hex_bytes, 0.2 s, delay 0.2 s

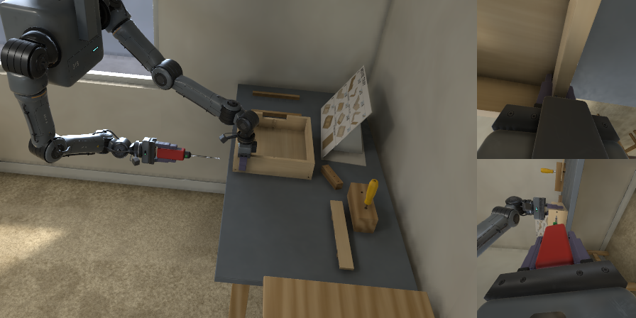R -168 1139 1493, 100 1 -5, -3 96 -28, 46. L 110 1160 1470, -1 100 0, -5 0 -100, 19. Base. Camera 1192, 5 61 79, 100 -8 0

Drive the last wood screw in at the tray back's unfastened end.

8038028B48008008009D4800800800800800800FF7800800800
